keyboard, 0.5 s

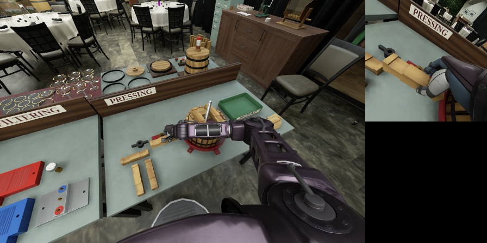R -81 582 347, -20 98 -8, -39 0 92, 26, tips 13 17 105, 20 56 105, 6 56 106, -9 35 47, -18 35 43. Base. Head -14 52. Camera 1447, 0 78 62, 100 0 0

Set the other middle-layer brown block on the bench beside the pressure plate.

> a6 f18 w1 x15
